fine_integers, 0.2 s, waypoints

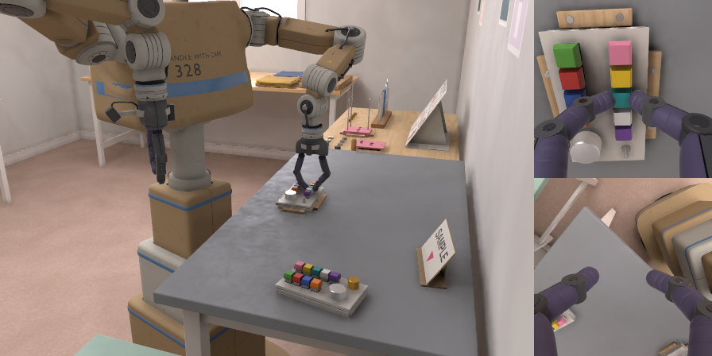R 283 -320 1061, 0 0 -100, -88 47 0, 42, tips 0 -30 146, 0 29 146. L 302 196 882, 1 0 -100, 94 34 1, 10, tips 0 12 145, 0 -14 145. Base. Camera 1040 -880 1378, -60 72 -34, 77 64 -1
28294,-31968,106117,-16181,26927,-2,4167,0,-2962,14618,0,2866,14649,30166,19633,88158,17958,25712,87,970,0,1244,14456,0,-1386,14539,0,0,0

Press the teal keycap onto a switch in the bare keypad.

28306,-31962,106152,-16184,26929,-18,4159,0,-2918,14578,0,2864,14683,30107,19651,88279,17962,25724,93,1082,0,1450,14457,0,-1593,14541,4,-4,-3
